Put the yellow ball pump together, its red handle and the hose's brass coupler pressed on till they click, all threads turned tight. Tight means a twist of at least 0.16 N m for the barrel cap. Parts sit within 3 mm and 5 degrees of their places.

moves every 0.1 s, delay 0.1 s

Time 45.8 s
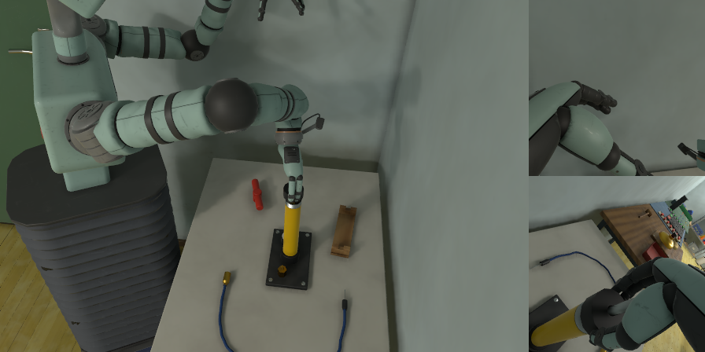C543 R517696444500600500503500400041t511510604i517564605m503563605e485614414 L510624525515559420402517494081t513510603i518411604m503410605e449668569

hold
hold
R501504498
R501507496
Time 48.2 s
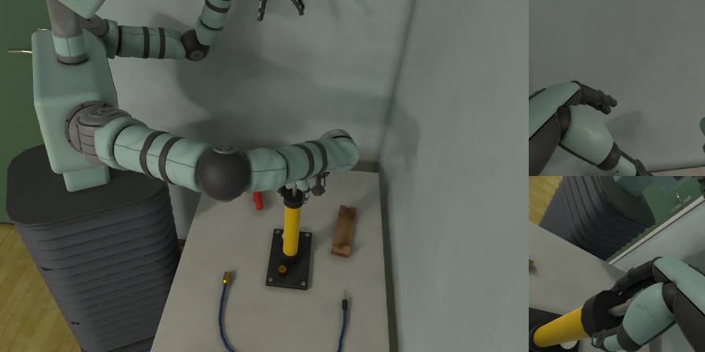C543 R517701445501600500417501556041t509509604i517562605m503562605e482634393 L510623525515559420402518494081t513510603i518411604m503410605e449668569

R499503501501546502500
R499503500501547501500t507522497i500491498e477494477
R500503500501547501500
R500503500502545501500t507520498i500492499m500496499
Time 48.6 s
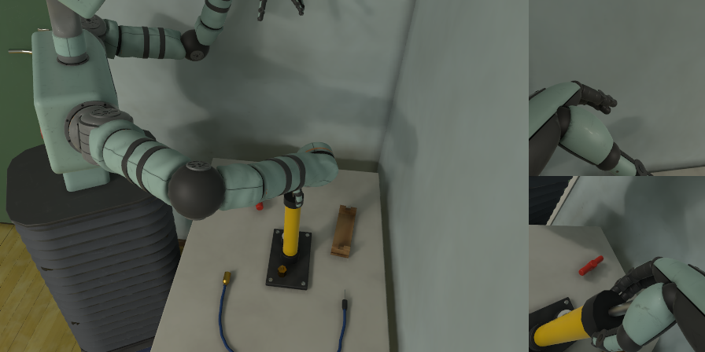C543 R517701445502600498482502598041t509509604i518563605m503562605e472632382 L510623525515559420402518494081t513510603i518411604m503410605e449668569

R499503500502536501500
R499503500503526501500
R498503500503514501500
Rt507521497
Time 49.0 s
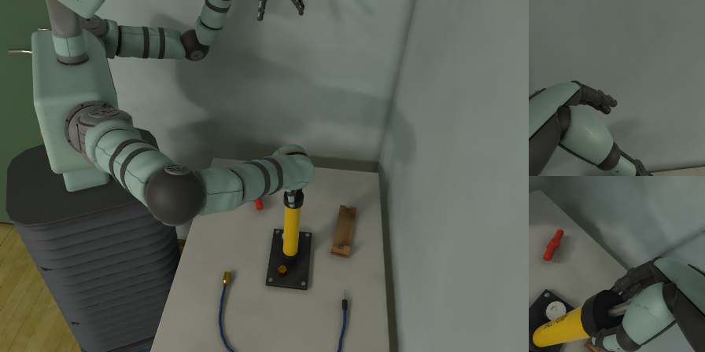C543 R518701445501600499527501596041t510509604i518563605m503562605e464629376 L510623525515559420402518494081t513510603i518411604m503410605e449668569

hold
hold
R499498500500500500500t507522497i499490498m501495498
hold
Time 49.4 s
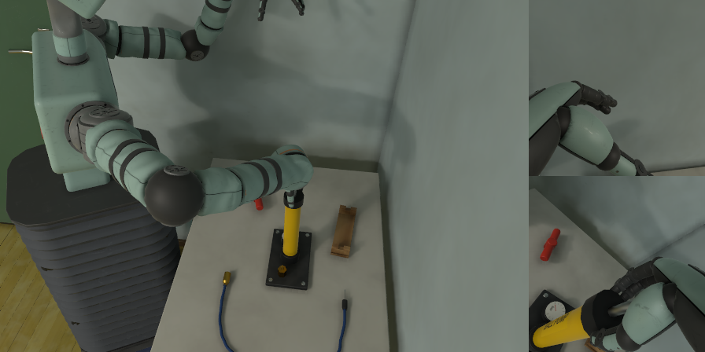C543 R518701445501600499531500595041t510509604i518563605m503562605e464629376 L511623525515559420402518494081t513510603i518411604m503410605e449668569

hold
R498499501
R498498501500500500500t504521497
hold
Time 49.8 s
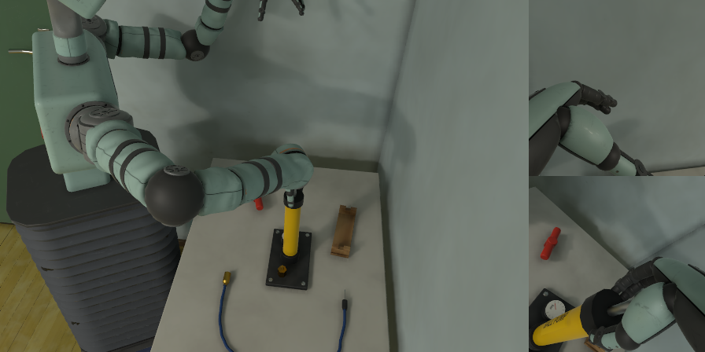C543 R518701445501600498531501595041t512510604i517564605m503563605e464629376 L511623524515559421402518494081t513510603i518411604m503410605e449668569

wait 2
Rt503520497m500495499
R498500501t501510499i500495499m500498499
R498503501502501501500t500499500i500501500m501500500
R497504501m500501500
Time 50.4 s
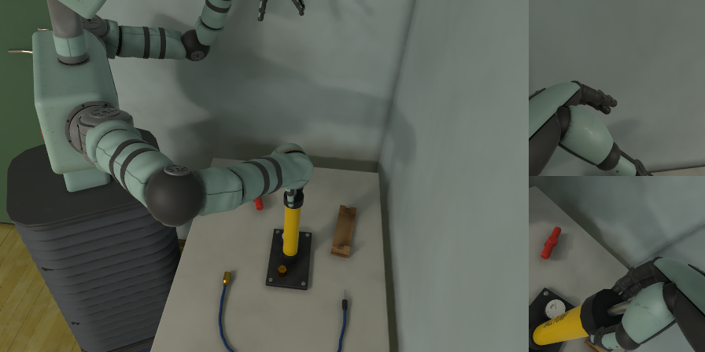C543 R518701445501600498531501595042t512509604i517564605m503563605e464629376 L511623524515559421402518494081t513510603i518411604m503410605e449668569

Rt501499500i500502500m500502500
R498503500t501499500i500503500m500503500
R498503500501500500500t502498500i500504500m500503500
Rt502495500i500508500m500509500
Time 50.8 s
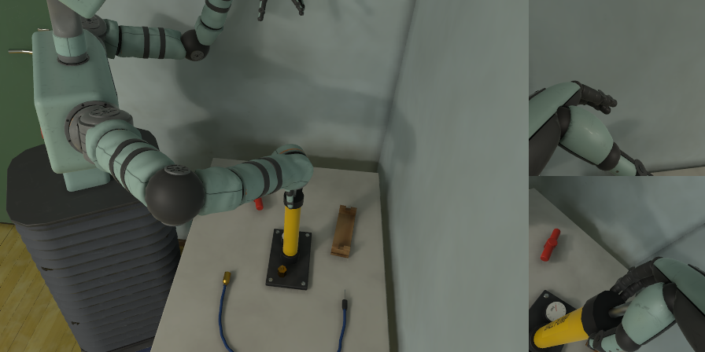C543 R518701446500600499531501595047t511506604i517566605m503565605e464629376 L510624525515559420402518494081t513510603i518411604m503410605e449668569

R498502499
Rt501498500
Rt500502500
R499503498
R499505496i501500500
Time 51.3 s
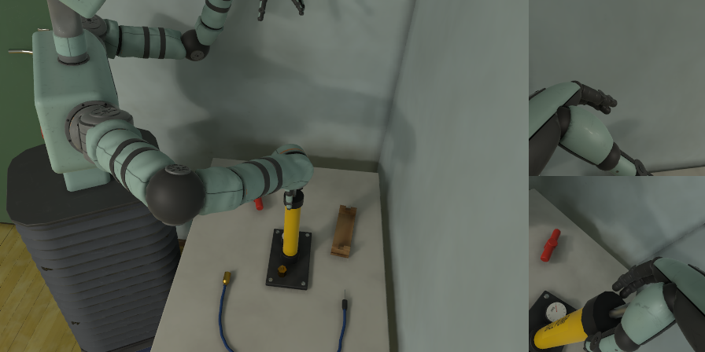C543 R518701446500600499531501595059t513502604i517574605m503574605e464629376 L510624525515559420402518494081t513510603i518411604m503410605e449668569

R499509496501500500500
R499514496
R499516496
R499514496
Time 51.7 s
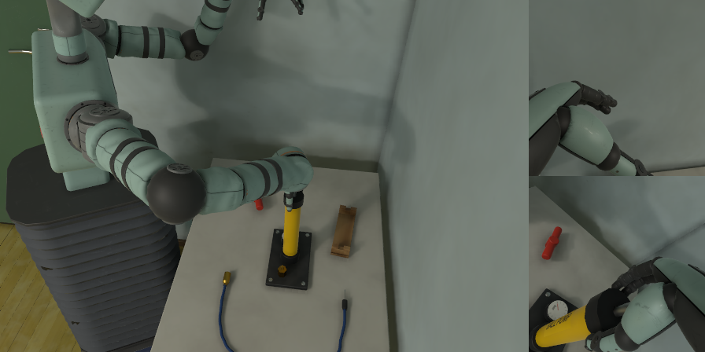C543 R518703446500600498531502595057t513504604i518574605m503574605e465630377 L510623525515558420402518494081t513510603i518411604m503410605e449668569

R499509496
R498502496
R498497497500493501500
R499493498497481501500
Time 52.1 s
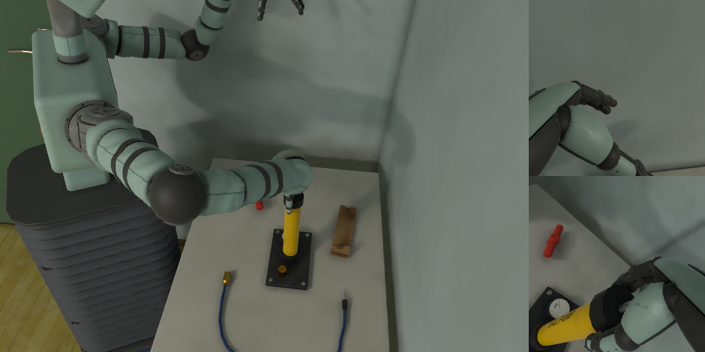C543 R518705445500600498531502595057t513504604i518574605m503574605e465630377 L510624525515559420402518494081t513510603i518411604m503410605e449668569

R499491499495467500500
R498492501493455500500
R497494503493448499500
R497496503493446498500e525499528
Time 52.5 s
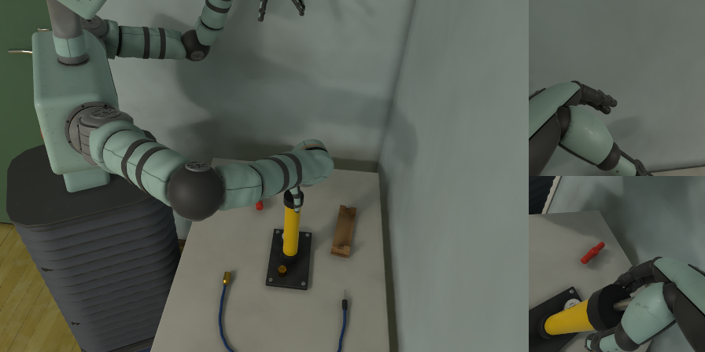C543 R518702444503599489475512596057t513504604i518574605m503574605e471632381 L511623524515559421402518494081t513510603i518411604m503410605e449668569

R497497502495446497500
R497498500498445498500
R497498498499445500500
R498498498499446500500
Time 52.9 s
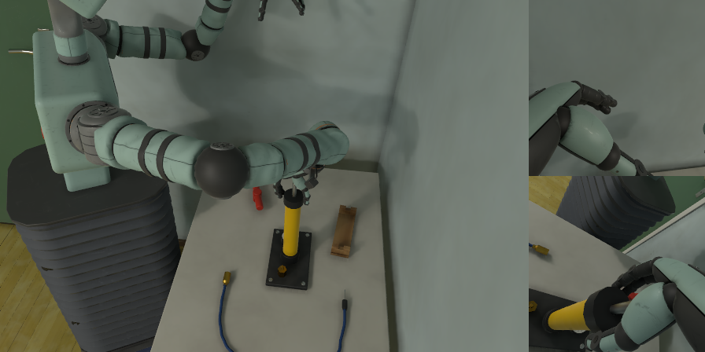C543 R517702445515599493412517545057t513504604i518574605m503574605e481631392 L511623525515559421402518494081t513510603i518411604m503410605e449668569

R499498499499446499500
R499498500499445499500
R499498499499445499500e507487521
R500498499499446500500
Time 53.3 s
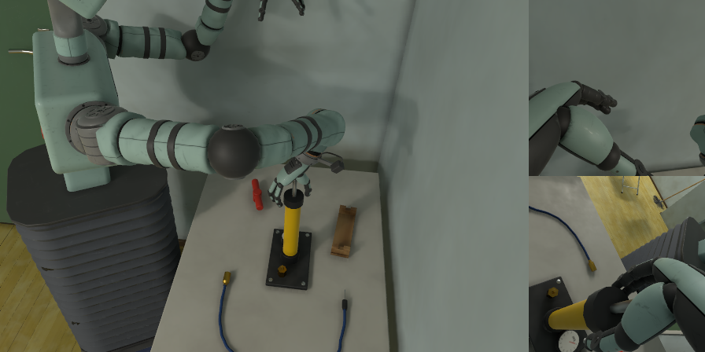C543 R517702444516598507408518465057t513504604i518574605m503574605e485629402 L511624524515559421402517494081t513510603i518411604m503410605e449668569

R500498499499446500500
R500498499499446499500
R500498499500446499500
R500498500500446500500
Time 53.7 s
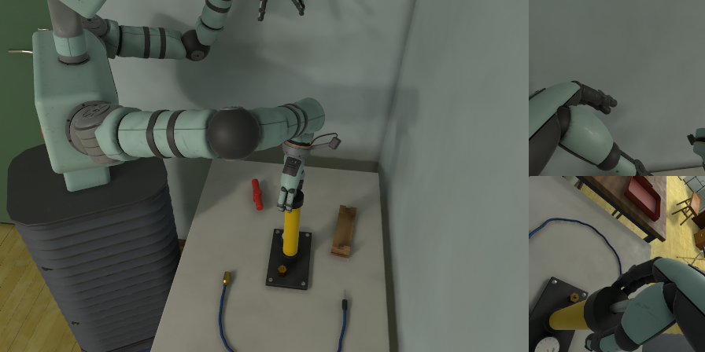C543 R518702444507598516464518408057t513504604i518574605m503574605e485622406 L511624525515559420402518494081t513510603i518411604m503410605e449668569

R501499500500446500500
R501499501500446500500t500502500m500499500
R500498501500454500500t500507500i500494500m500494500
R499498501500465500500t500503500i500497500m500496500e492495490
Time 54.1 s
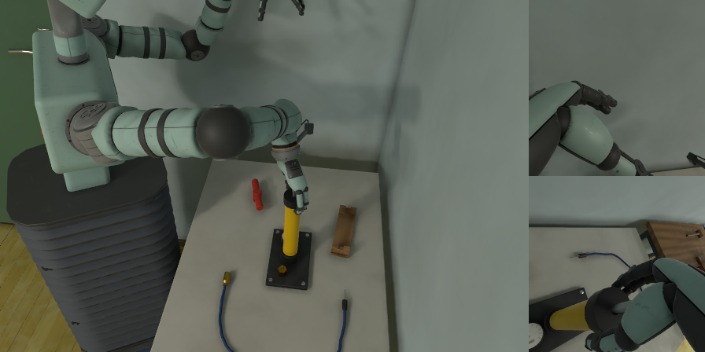C543 R518702444492598516543518411056t513505604i518573605m503573605e482618402 L511623525515559420402518494081t513510603i518411604m503410605e449668569

R499498501500479499500t500507500i499496500
R499498501500492499500t500502500i500498500m500498500
R499499500500505500500t499500500i500495500m500495500
R498499499500519500500i500495500
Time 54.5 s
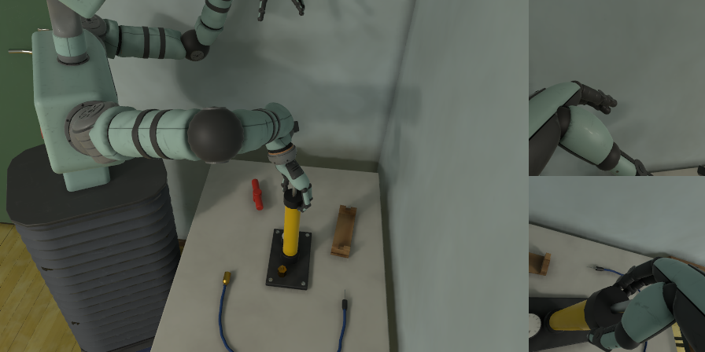C543 R518702444489599513564517425047t513509604i518569605m503569605e479617398 L510623524515559420402518494081t513510603i518411604m503410605e448668569

R498498500500534500500t500502500i500499500m501500500
R497498500500546500500t501510500i500496500m500499500
R496499501500552500500t502517498i499491499m500497499
R496499501500554500500t502520497i499488498m500495499
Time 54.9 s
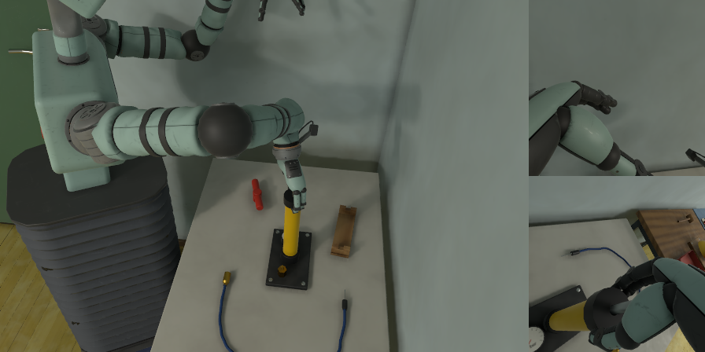C543 R518702444498598517514518402044t512510605i518567606m504567605e482618403 L511624524515559421402517494081t513510603i518411604m503410605e448668569

R497499501500554500500m500494499
R497499501500554500500t501519497i499485498m500492499
R497499501500554500500
R497499502500554500500
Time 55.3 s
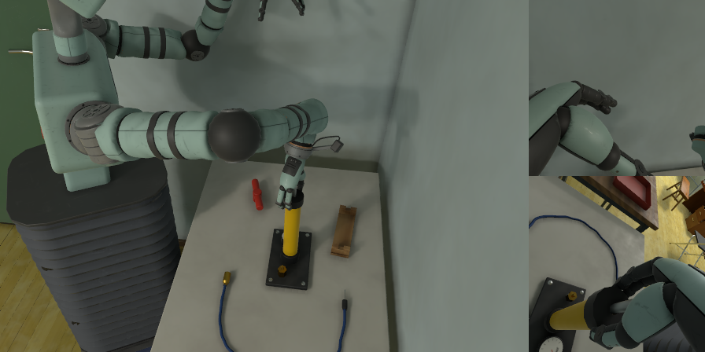C543 R518702444510598514445518419042t513512604i518567605m503566605e486623406 L511624524515559421402518494081t513510603i518411604m503410605e448668569

R497500502500554500500i499486497
R498500502500553500500e497511488
R499499503500553500500
R499499503501554500500
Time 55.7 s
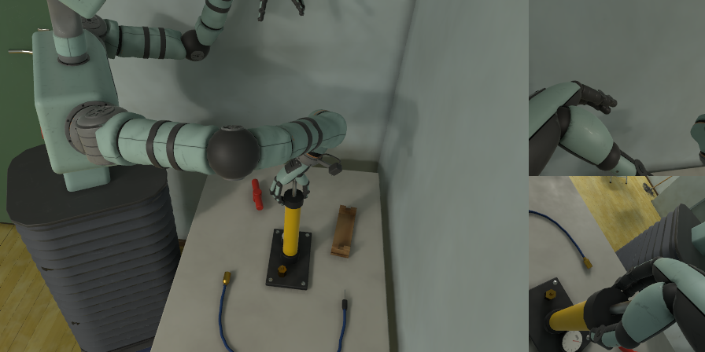C543 R517702444517598502403517486042t513511605i518566605m503565605e485629401 L511624524515559421402518494081t513510603i518411604m503410605e448668569

R499500502501554500500
R500500502500554500500
R500499502500554500500
R501499501500554500500
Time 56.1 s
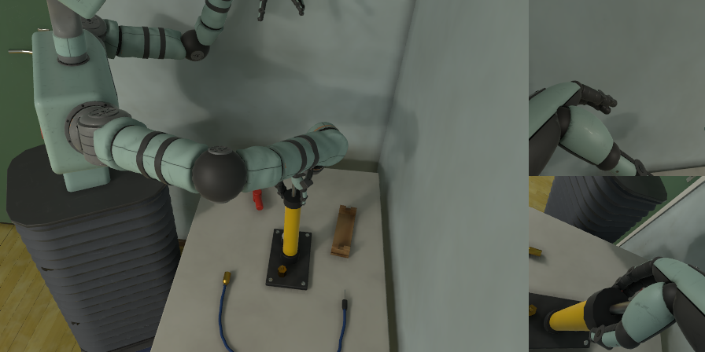C543 R517702445512598487431518570042t513511605i518565605m503565605e480632391 L510623524515559421402518494081t513510603i518411604m503410605e449668569

R501500501500554499500e482495481
R501500500501554499500i499488498m501494499
R501499500501547499500t500509499i500494499m500497499
R501499500501536500500t500499500i500500501m499500500
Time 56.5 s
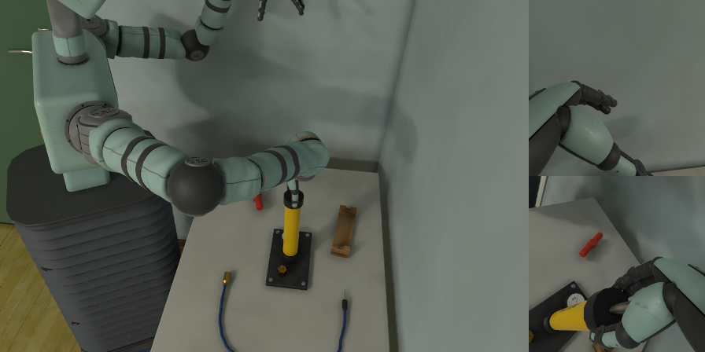C543 R517702445499598482504518598042t512511605i518566605m504566605e472630382 L510623525515559420402518494081t513510603i518411604m503410605e449668569

R500499500501522500500i500501500m500501500
Rt500499500i500501500m500502500
Rt500498500i500502500m500502500
Rt500497500i500503500m500503500
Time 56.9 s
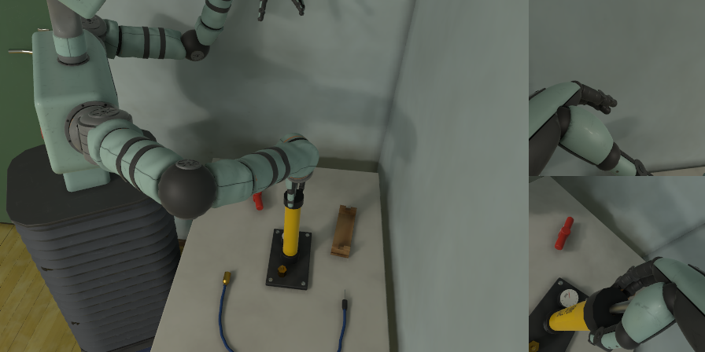C543 R518702445494599484531517594046t512509605i519568606m503568605e468629380 L511624524515559420402517494081t513510603i518411604m503410605e449668569

Rt500493500i499507500m500506500
Rt500496500i499505500
hold
R498498501
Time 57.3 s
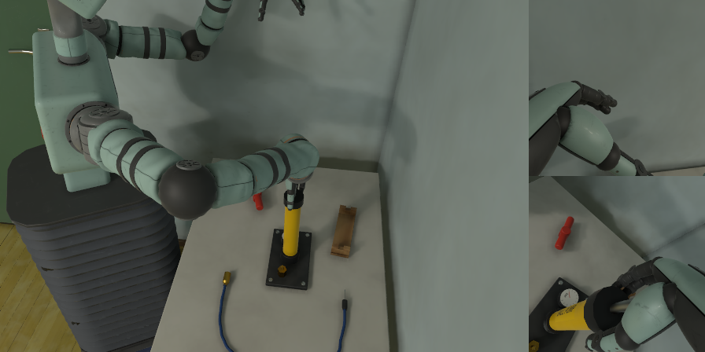C543 R518702445494599484530517594057t512504605i518574606m503574605e468629379 L511623524515559421402518494081t513510603i518411604m503410605e449668569

hold
R498498500
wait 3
R499498501500499500500
R498498501500489500500
R498499501499476500500
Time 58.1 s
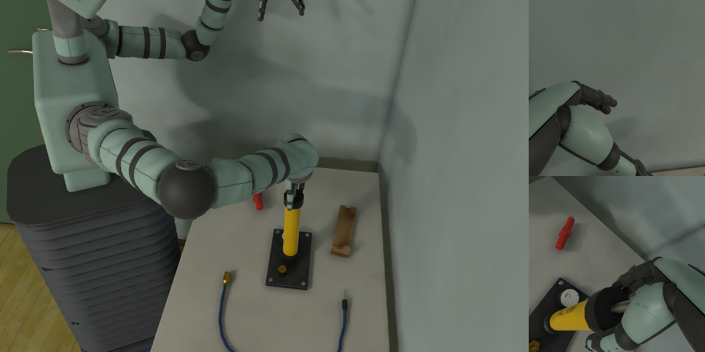C543 R518702445494599484530517594057t512504605i518574606m503574605e468629379 L511623524515559421402518494081t513510603i518411604m503410605e449668569

R498499501499462499500
R497498501500451500500
R497498500500446500500e521502522
R497498500500445500500
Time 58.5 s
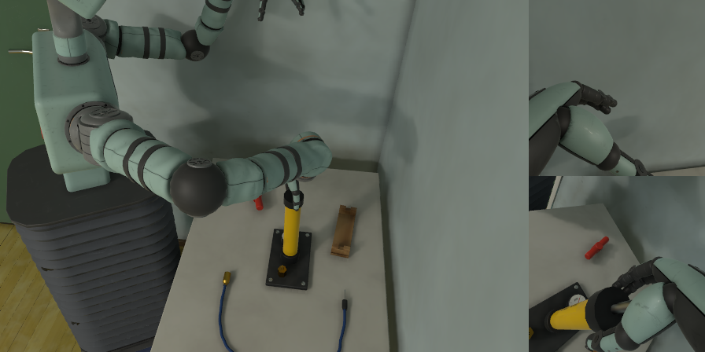C543 R517702445504598483477518596057t512504605i518574606m503574605e473632384 L511624524515559421402518494081t513510603i518411604m503410605e449668569

R497498500500446500500
R497498500500446500500
R498498499499446499500
R499498498499445499500
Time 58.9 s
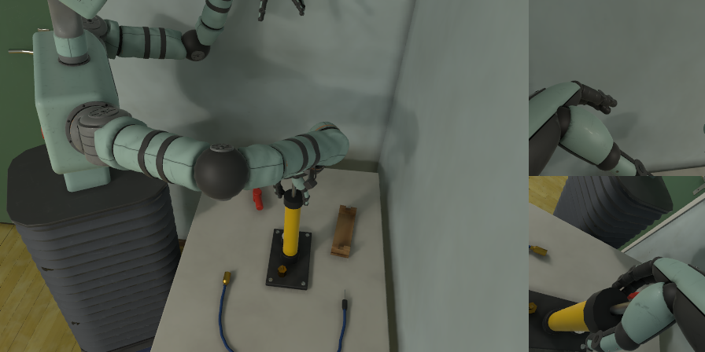C543 R517702445514599491419517556057t512504605i518574606m503574605e481632393 L511624525515559421402518494081t513510603i518411604m503410605e449668570

R498499498499445500500
R499499499499446499500
R500498499499446499500e505485519
R500498499499445499500
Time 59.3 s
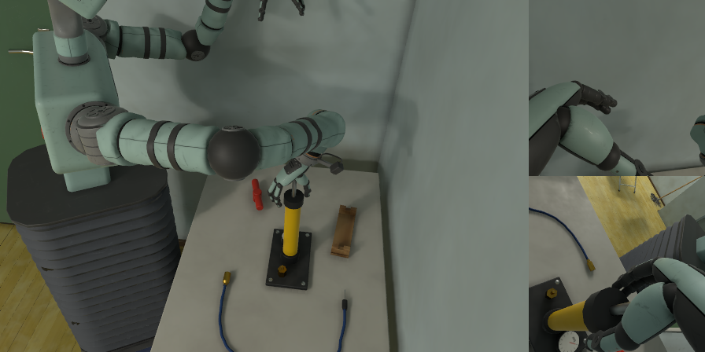C543 R517702444516598506407517468057t512504605i518574606m503574605e486628402 L511624524515559421402517494081t513510603i518411604m503410605e449668569

R500498499499445499500
R500498499500446500500
R500498500500446500500
R500498500500446500500
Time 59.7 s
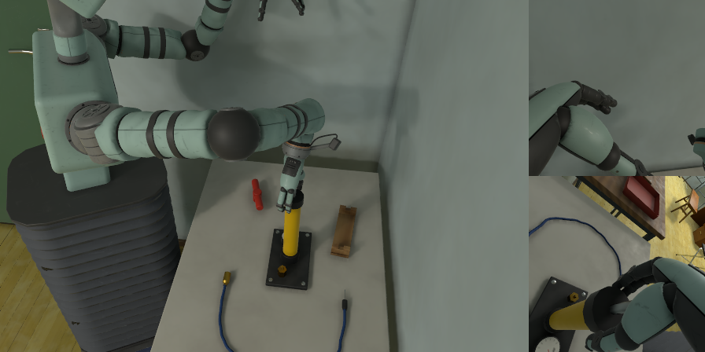C543 R517702444507598516462518409057t512504605i518574606m503574605e485622406 L511624525515559420402518494081t513510603i518411604m503410605e448668569

R500498500500446500500
R500498501500448499500t500503500i500499500m500497500
R500498501500458499500t500508500i500494500m500492500
R500498501500471500500t500510500i500490500m500495500
